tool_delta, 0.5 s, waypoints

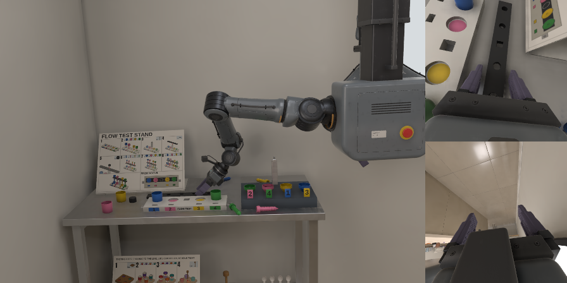R 607 459 1666, 57 81 -10, 16 0 99, 94. L -89 586 1739, -70 71 3, 5 0 100, 58. Camera 606, -1 20 98, 100 5 0

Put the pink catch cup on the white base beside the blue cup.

R500500500500500500500 L524494478500501500513
